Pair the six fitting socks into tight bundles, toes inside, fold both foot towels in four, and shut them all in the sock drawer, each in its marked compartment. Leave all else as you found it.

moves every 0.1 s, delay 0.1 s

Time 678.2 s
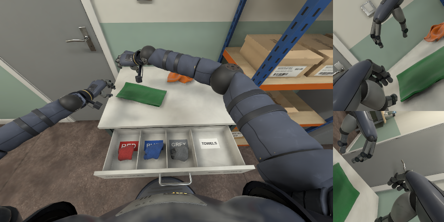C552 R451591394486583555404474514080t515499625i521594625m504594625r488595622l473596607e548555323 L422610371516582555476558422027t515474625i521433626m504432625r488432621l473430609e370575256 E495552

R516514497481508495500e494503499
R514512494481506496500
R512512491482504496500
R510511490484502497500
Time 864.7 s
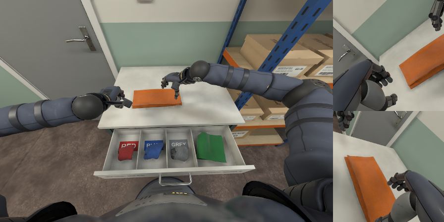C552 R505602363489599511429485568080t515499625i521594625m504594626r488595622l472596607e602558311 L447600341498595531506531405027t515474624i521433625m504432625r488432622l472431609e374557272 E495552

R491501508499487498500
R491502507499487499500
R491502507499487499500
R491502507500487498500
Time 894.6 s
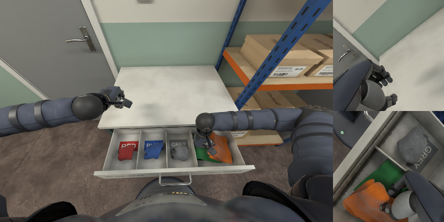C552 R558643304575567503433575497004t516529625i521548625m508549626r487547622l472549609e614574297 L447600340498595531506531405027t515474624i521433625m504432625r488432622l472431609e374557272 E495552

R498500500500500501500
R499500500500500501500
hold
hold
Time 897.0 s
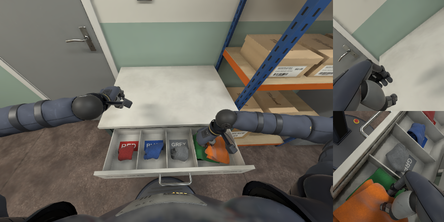C552 R555642304543590502410543496004t516530625i521549625m508550627r487547622l472549609e628568281 L447600341498595531506531405027t515474624i521433625m504432625r488432622l472431609e374557272 E495552

R499503500500500506500
R500503500500500505500
R500503500499500504500
R500503500499500503500
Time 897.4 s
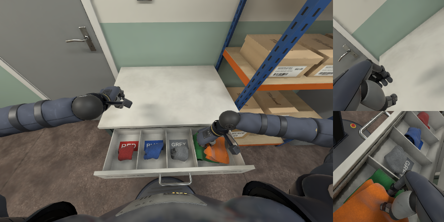C552 R554644304536593501407536496004t516530625i521550625m508550627r487547622l472549609e630568278 L447600341498595531506531405027t515474624i521433625m504432625r488432622l472431609e374557272 E495552

R500501500500500502500
hold
hold
hold
hold
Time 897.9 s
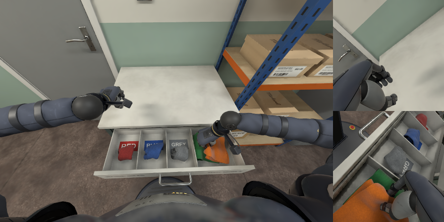C552 R554644304534594501406534496004t516530625i521550625m508550627r487547622l472549609e630568277 L447600341498595531506531405027t515474624i521433625m504432625r488432622l472431609e374557272 E495552

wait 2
R500502500
R500503500
R500504500
R500503500
R501502500
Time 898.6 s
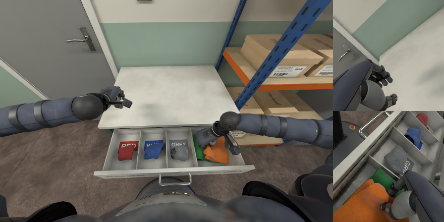C552 R554645304534594501406534496004t516530625i521550625m508550627r487547622l472549609e630568278 L447600341498595531506531405027t515474624i521433625m504432625r488432622l472431609e374557272 E495552

R502502500
hold
R503501500
R504501500
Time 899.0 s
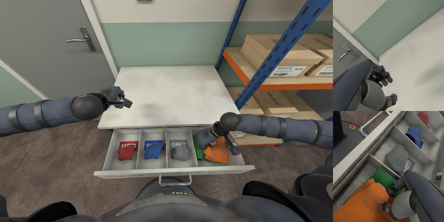C552 R555646304534594501406534496004t516530625i521550625m508550627r487547622l472549609e630568277 L447600341498595531506531405027t515474624i521433625m504432625r488432622l472431609e374557272 E495552

R504500500
R504500500
R504500500
hold
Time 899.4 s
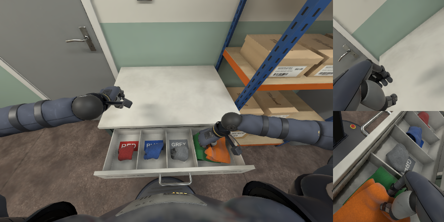C552 R557646304534594502406534496004t516530625i521550625m508550627r487547622l472549609e631567276 L447600341498595531506531405027t515474624i521433625m504432625r488432622l472431609e374557272 E495552

R501500500
hold
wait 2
R501500500t503537484i498481491m497489494r500502500l500502500
R502499500t501521493i499497498m496501498r499511501l498509501
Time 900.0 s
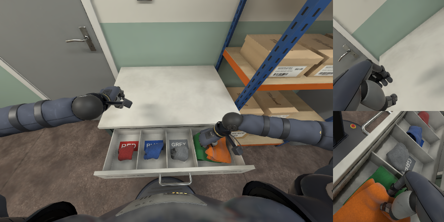C552 R557646304534594501406534496005t516530625i521550625m508550627r487547622l472550609e631567275 L447600341498595531506531405027t515474624i521433625m504432625r488432622l472431609e374557272 E495552

R503499500t500501498i500513500m496515498r500515501l499519501
R503499500t499493499i500518500m497517499r500516500l501520500
R503499500t500489500i500518500m498516499r501509499l502513499
R503499500t500490501i500512499m499509500r500509499l501506499
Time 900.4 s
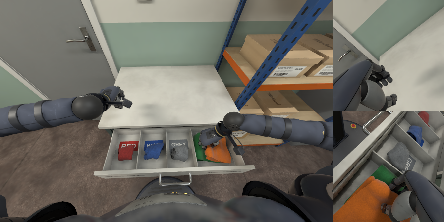C552 R559646304534594501406534496028t515526624i521568626m504568625r487565622l472571610e632567274 L447600341498595531506531405027t515474624i521433625m504432625r488432622l472431609e374557272 E495552

R503499500t500497500i500503499m500503500r500506500
R502499500i500498499m500499500
R502499500
R503499500m500499500
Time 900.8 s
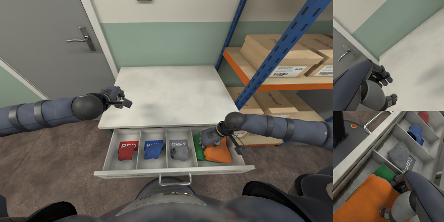C552 R560646304534594501406534496033t515523624i521571625m504571625r487571622l472573609e632566273 L447600341498595531506531405027t515474624i521433625m504432625r488432622l472431609e374557272 E495552

R503499500
R502499500
R501499500
hold
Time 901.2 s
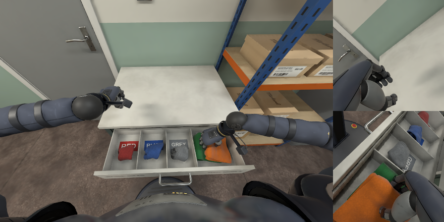C552 R561645304534594501406534496033t515523624i521571625m504570625r487571622l472573609e633565273 L447600341498595531506531405027t515474624i521433625m504432625r488432622l472431609e374557272 E495552

hold
R500498500
R500495500
R500493500
R500492500
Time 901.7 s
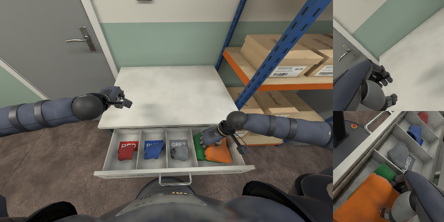C552 R561644304534594501406534496033t515523624i521571625m504570625r487571622l472573609e633565272 L447600341498595531506531405027t515474624i521433625m504432625r488432622l472431609e374557272 E495552

R500492500
R500492500
R500493500
R500493500
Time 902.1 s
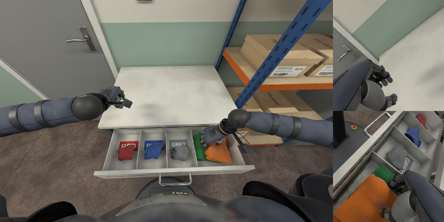C552 R561640304534594501406534496033t515523624i521571625m504570625r487571622l472573609e634564272 L447600341498595531506531405027t515474624i521433625m504432625r488432622l472431609e374557272 E495552

R500493500
R500494500
hold
R500499500
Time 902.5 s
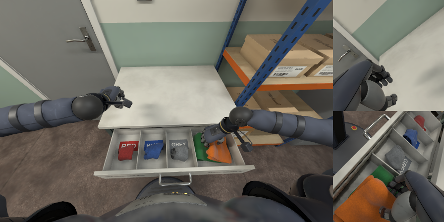C552 R561638304534594501406534496033t515523624i521571625m504570625r487571622l472573609e634563271 L447600341498595531506531405027t515474624i521433625m504432625r488432622l472431609e374557272 E495552

hold
hold
R500494499
R500489499
R500486500
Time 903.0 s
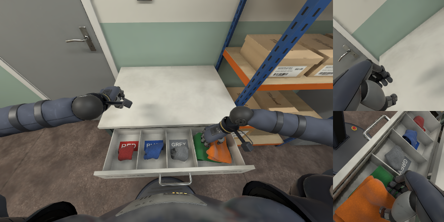C552 R561636304534594501406534496033t515523624i521571625m504570625r487571622l472573609e634562271 L447600340498595531506531405027t515474624i521433625m504432625r488432622l472431609e374557272 E495552

R500485500
R500484500
R500483500
R500482500
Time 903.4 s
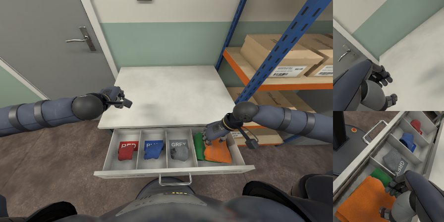C552 R561629304534594502406534496033t515523624i521571625m504570625r487571622l472573609e635560270 L447600341498595531506531405027t515474624i521433625m504432625r488432622l472431609e374557272 E495552

R500483500
R500484500
R500484500
R500485500
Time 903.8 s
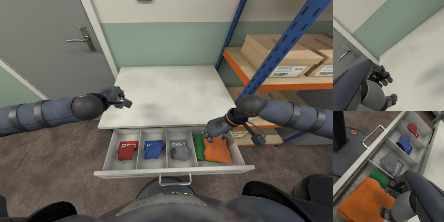C552 R561622304534594502406534496033t515523624i521570625m504570625r487571622l472573609e635558269 L447600341498595531506531405027t515474624i521433625m504432625r488432622l472431609e374557272 E495552

R500488500
R500493500
hold
hold
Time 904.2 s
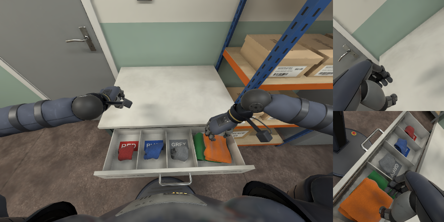C552 R561617304534594501406534496033t515523624i521570625m504570625r487571622l472573609e635558269 L447600341498595531506531405027t515474624i521433625m504432625r488432622l472431609e374557272 E495552

hold
R500499500e500495501 L500498500
R500493500e500489500 L500493500e500492501
R500486500e500484500 L500486500e500484500
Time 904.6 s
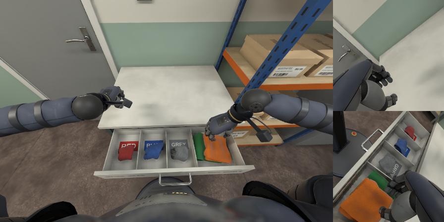C552 R561617304534594501406534496033t515523624i521570625m504570625r487571622l472573609e635557269 L447600341498595531506531405027t515474624i521433625m504432625r488432622l472431609e374556272 E495552

R500480499e500479500 L500479500e500478500
R500475499e500476500 L500474499e500475500
R500472500e500477500 L500473499e500475500
R500474500e500479500 L500475500e500477500
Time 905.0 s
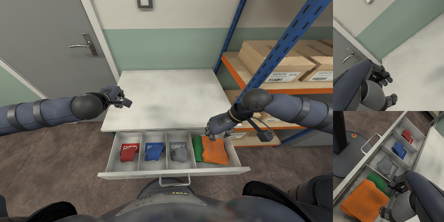C552 R561616304534594502406534496033t515523624i521570625m504570625r487571622l472573609e635556269 L447599340498595531506531405027t515474624i521433625m504432625r488432622l472431609e374555272 E495552

R500478500e500480500 L500478500e500480500
R500481500e500480500 L500480500e500481500
R500482500e500480500 L500482500e500481500
R500480500e500479500 L500480500e500479500
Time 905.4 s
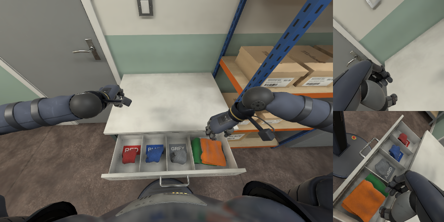C552 R561616304534594501406534496033t515523624i521570625m504570625r487571622l472573609e635556269 L447598341498595531506531405027t515474624i521433625m504432625r488432622l472431609e374555272 E495552

R500478500e500478500 L500478500e500478500
R500480500e500478500 L500480500e500479500
R500485500e500480500 L500486500e500482500
R500493500 L500493500
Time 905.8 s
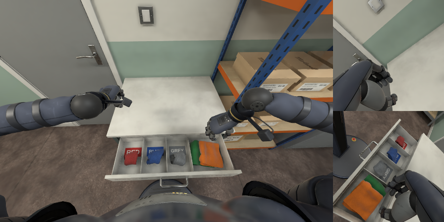C552 R561617304534594501406534496033t515523624i521570625m504570625r487571622l472573609e635557269 L447600341498595531506531405027t515474624i521433625m504432625r488432622l472431609e374556272 E495552

R500498500
hold
hold
hold
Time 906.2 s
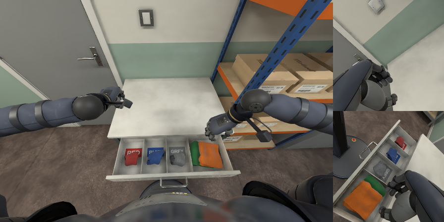C552 R561618304534594501406534496033t515523624i521570625m504570625r487571622l472573609e635557269 L447600341498595531506531405027t515474624i521433625m504432625r488432622l472431609e374556272 E495552

hold
B494500500
B482500500
B467500500
B454500499
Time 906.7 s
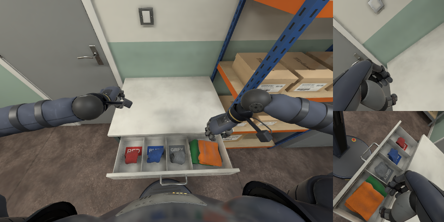C552 R561618303534594501406534496033t515523624i521570625m504570625r487571622l472573609e635557267 L447601340498595531506531405027t515474624i521433625m504432625r488432622l472431609e374556270 E495552

B446500499
L500498496500500500500 B445500499
L500500500 B450500500
B460500500
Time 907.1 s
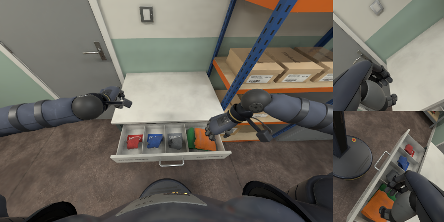C552 R561617304534594502406534496033t515523624i521570625m504570625r487571622l472573609e635557270 L447600341498595531506531405027t515474624i521433625m504432625r488432622l472431609e374556273 E495552

B473500500
B488500500
hold
hold
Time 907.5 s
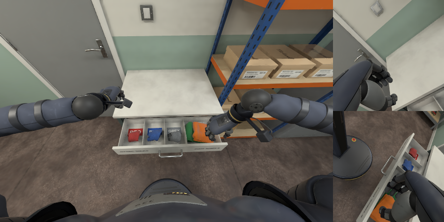C552 R561617304534594502406534496033t515523624i521570625m504570625r487571622l472573609e635557269 L447600341498595531506531405027t515474624i521433625m504432625r488432622l472431609e374556273 E495552

hold
hold
hold
L505504496l500499500
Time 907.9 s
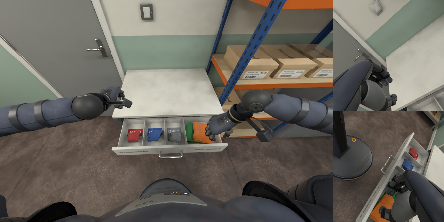C552 R561617304534594501406534496033t515523624i521570625m504570625r487571622l472573609e635557269 L447600341498595531506531405027t515474624i521433625m504432625r488432622l472431609e374556272 E495552

L509510494
L511512493
L511511492
L512512490
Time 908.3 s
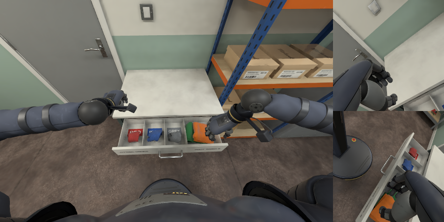C552 R561617304534594501406534496033t515523624i521570625m504570625r487571622l472573609e635557269 L452605337498595531506531405027t515474624i521433625m504432625r488432622l473430609e376559275 E495552

L513513490500501500500
L513513490
L513513490
L514514490
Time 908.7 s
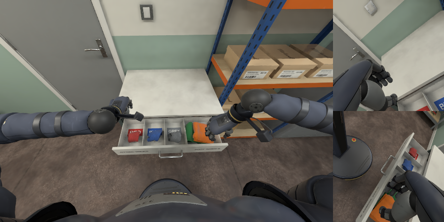C552 R561617304534594501406534496033t515523624i521570625m504570625r487571622l472573609e635557269 L457610333499595531506531405027t515474624i521433625m504432625r488432622l473430609e380564279 E495552

L514514489
L515515488e513510513
L515515489500501500500
L515515489
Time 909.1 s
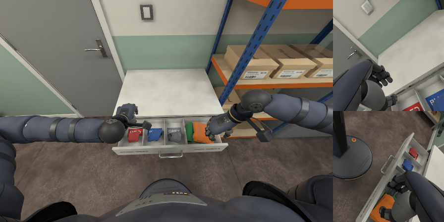C552 R561617304534594501406534496033t515523624i521570625m504570625r487571622l472573609e635557269 L464617328499595531505531405027t515474624i521433625m504432625r488432622l473430609e385569285 E495552

L515515488
L516516487
L516516487
L516516487
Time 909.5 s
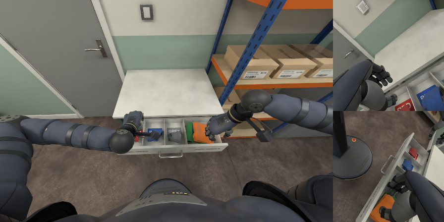C552 R561617304534594501406534496033t515523624i521570625m504570625r487571622l472573609e635557269 L471624323499595531505531405027t515474624i521433625m504432625r488432622l473430609e392577289 E495552

L516516487500501500500
L517517487501501500500e520515509
L517517487e521516508
L517516486501500500500e522518506
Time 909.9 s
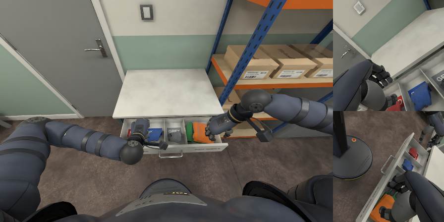C552 R561617304534594501406534496033t515523624i521570625m504570625r487571622l472573609e635557269 L478631317499595532504532405027t515474624i521433625m504432625r488432622l473430609e400584292 E495552

L517516484502500501500e522521504
L517515483503500501500e523522502
L517515483503500500500e523521501
L517515483503500500500e523520500
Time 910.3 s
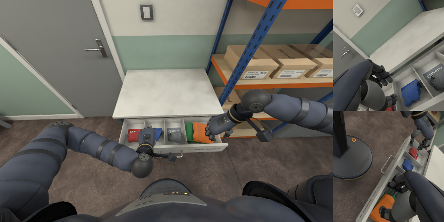C552 R561618304534594501406534496033t515523624i521570625m504570625r487571622l472573609e635557269 L486638310498594535504535407027t515474624i521433625m504432625r488432622l473430609e411594293 E495552

L517515483502500500500e524520498
L517515483502500500500
L516515484503500500500e520523491
L516515485e516526485
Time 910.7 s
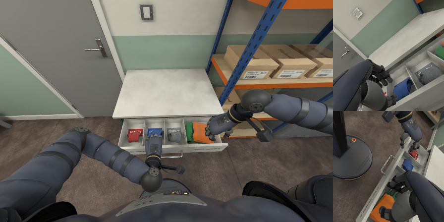C552 R561617304534594501406534496033t515523624i521570625m504570625r487571622l472573609e635557269 L494645302498592539504539408027t515474624i521433625m504432625r488432622l473430609e420603291 E495552

L515515486502500500500e513526481
L514516488503500500500e511524480
L514516490e510522480
L513516493502500500500e508520480
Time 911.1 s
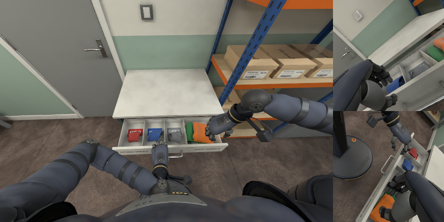C552 R561617304534594501406534496033t515523624i521570625m504570625r487571622l472573609e635557269 L500651298498591542504542409027t515474624i521433625m504432625r488432622l473430609e426614283 E495552

L512516494503500500500e507518480
L511517496503501500500e506516480
L511517497502501500500e505515479
L510518497502500500500e505514479
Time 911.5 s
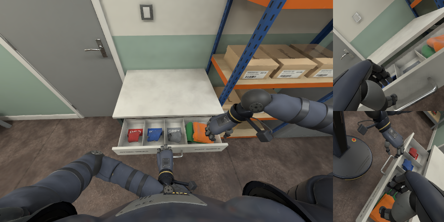C552 R561617304534594501406534496033t515523624i521570625m504570625r487571622l472573609e635557269 L505659296498589545503545411027t515474624i521433625m504432625r488432622l473430609e429621274 E495552

L509518497503500499500e505513479
L508518498503500499500e504512479
L507517498502500500500e504511479
L507517498502500500500e505511479
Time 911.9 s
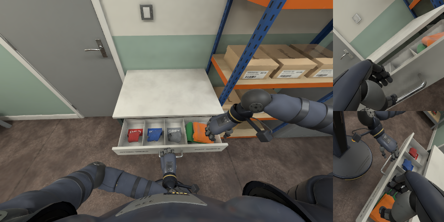C552 R561617304534594501406534496033t515523624i521570625m504570625r487571622l472573609e635557269 L509667295498587548504549413027t515474624i521433625m504432625r488432622l473430609e431626265 E495552

L506515498502500500500e504509481
L504509499e502505488
hold
hold
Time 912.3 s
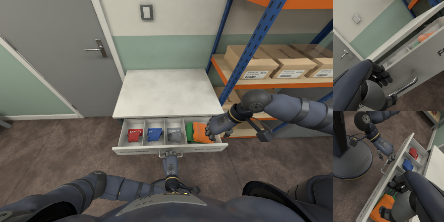C552 R561617304534594501406534496033t515523624i521570625m504570625r487571622l472573609e635557269 L510671295498587550504550414027t515474624i521433625m504432625r488432622l473430609e433629259 E495552

hold
R499503505500504501500t500491500i500510500m500510500r500510500l501508500
R499507510501507502500t500482500i500518500m500517500r501514501l500518500
R499508512501508502500t500479500i500521500m500521500r500520500l500521497
R499508512501509502500t500485500i500514500r500515499
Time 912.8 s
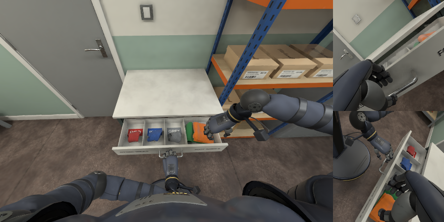C552 R560619307533595500405533503059t515510624i521584625m504584625r488583622l472588610e635558269 L510671295498587550504550414027t515474624i521433625m504432625r488432622l473430609e433629259 E495552

R498509512501510503500r500509499
R498509512501510503500
R499509513501510503500
R499509513501510503500
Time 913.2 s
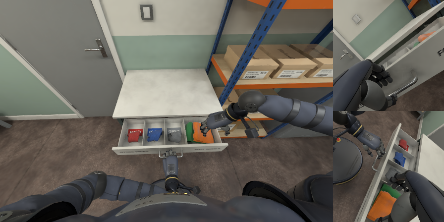C552 R560623312528596496406529517080t515499624i521594625m504594625r488595622l473592608e635559270 L510671295498587550504550413027t515474624i521433625m504432625r488432622l473430609e433629259 E495552

R498510514501511503500
R498510513501512503500
R498510513502512503500
R498510513502512503500
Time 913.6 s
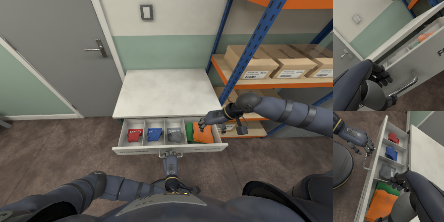C552 R559628318523597493409524534080t515499624i521594625m504594625r488595622l473592608e634561271 L510671295498587550504550413027t515474624i521433625m504432625r488432622l473430609e433629259 E495552

R499511513501512503500
R499511513501512504500
R498511512502512504500
R498512511502513503500
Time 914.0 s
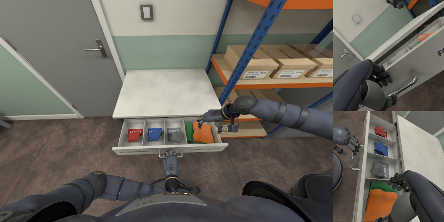C552 R558633324516598491416519550080t515499624i521594625m504594625r488595622l473592608e633563272 L510671295498587550504550413027t515474624i521433625m504432625r488432622l473430609e433629259 E495552

R498511511502513503500
R499511511502513502500
R499511510503513502500
R498511509503513502500
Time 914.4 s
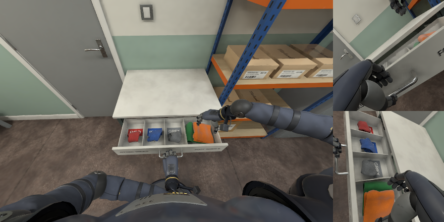C552 R557638329511599491427514567080t515499624i521594625m504594625r488595622l473592608e633565273 L510671295498587550504550413027t515474624i521433625m504432625r488432622l473430609e433629259 E495552

R498510509503513501500
R498509509503513501500
R498509509503513501500
R498510508502513502500
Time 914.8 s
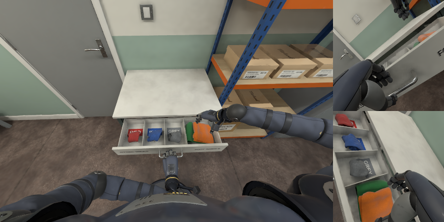C552 R556642333507600493441510581080t515499624i521594625m504594625r488595622l473592608e631569275 L510671295498587550504550413027t515474624i521433625m504432625r488432622l473430609e433629259 E495552

R499510507502513502500e496506505
R499510507503513501500
R498511507503513501500
R498512507502512501500
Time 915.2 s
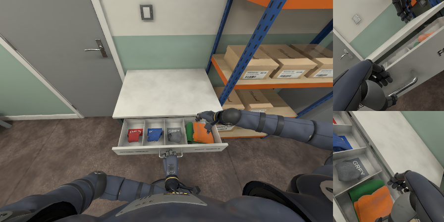C552 R555647336503600496458505591080t515499624i521594625m504594625r488595622l473592608e629572277 L510671295498587550504550413027t515474624i521433625m504432625r488432622l473430609e433629259 E495552

R499511507502512501500
R499512506503512501500
R499513506503511501500
R498513506502511501500
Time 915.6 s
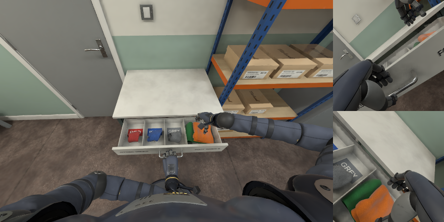C552 R555652339501600499476501597080t515499624i521594625m504594625r488595622l473592608e627578278 L510671295498587550504550413027t515474624i521433625m504432625r488432622l473430609e433629259 E495552

R498515505501511501500
R499517505501510500500
R499518505501509500500
R499518505501509500500
